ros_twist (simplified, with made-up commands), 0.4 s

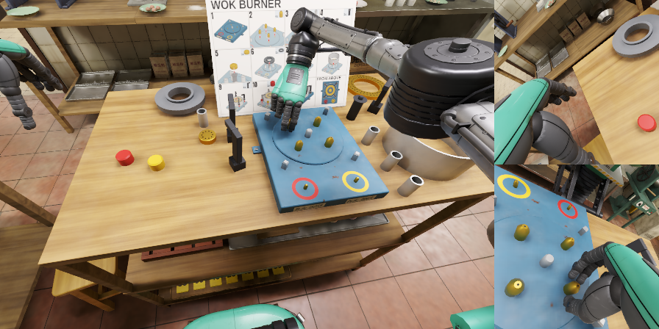R 564 -210 55, -1 2 -100, -89 46 2, 24, tips 15 28 124, 23 67 126, 6 67 126, -10 41 66, -22 39 59. L 543 298 179, 0 0 -100, -100 -2 0, 96, tips 15 12 123, 21 -106 124, 4 -106 125, -13 -107 122, -28 -104 102. Base. Head -10 42. Camera 148 -14 422, 61 -13 -78, -17 -99 3

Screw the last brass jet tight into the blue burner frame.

right_twist: {linear: {x: -0.001, y: 0.001, z: 0.000}, angular: {x: 0.01, y: 0.01, z: 0.89}}
right_gripper: {position: 0.025}
right_thumb: {thumb_x: 0.000, thumb_y: 0.000, thumb_z: 0.000}
right_index: {index_x: 0.000, index_y: 0.000, index_z: 0.000}
right_middle: {middle_x: 0.000, middle_y: 0.000, middle_z: 0.000}
right_ring: {ring_x: 0.000, ring_y: 0.000, ring_z: 0.000}
right_little: {little_x: 0.000, little_y: 0.000, little_z: 0.000}
left_twist: {linear: {x: 0.000, y: 0.000, z: 0.000}, angular: {x: 0.00, y: 0.00, z: 0.00}}
left_gripper: {position: 0.096}
left_thumb: {thumb_x: 0.000, thumb_y: 0.000, thumb_z: 0.000}
left_index: {index_x: 0.000, index_y: 0.000, index_z: 0.000}
left_middle: {middle_x: 0.000, middle_y: 0.000, middle_z: 0.000}
left_ring: {ring_x: 0.000, ring_y: 0.000, ring_z: 0.000}
left_little: {little_x: 0.000, little_y: 0.000, little_z: 0.000}
cmd_vel: {linear: {x: 0.000, y: 0.000}, angular: {z: 0.000}}
head: {pan: 0.00, tilt: 0.00}
